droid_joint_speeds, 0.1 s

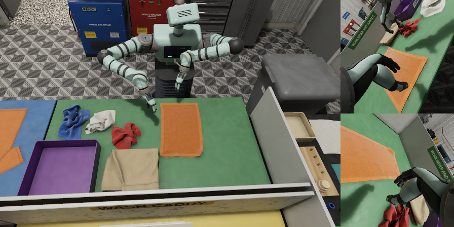R joints 90 75 -66 109 97 -67 40, 576 -190 949, 7 -7 -100, 81 59 1, 38, tips 13 15 105, 18 64 105, 3 65 105. L joints 130 47 -96 135 89 -77 125, 395 -8 946, 0 0 -100, -93 38 0, 39, tips 13 -14 105, 17 -65 106, 3 -66 105. Torso joints 161. Base. Camera 1321 -165 1953, -58 7 -81, 6 100 5

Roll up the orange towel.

[0.03, 0.01, -0.10, 0.41, -0.29, -0.17, 0.93, 0.55, 0.000, 0.000, 0.000, 0.000, 0.000, 0.000, 0.000, 0.000, 0.000, 0.00, 0.23, -0.15, 0.15, 0.04, -0.11, 0.15, 0.52, 0.000, 0.000, 0.000, 0.000, 0.000, 0.000, 0.000, 0.000, 0.000, 0.000, 0.000, 0.000, 0.00]
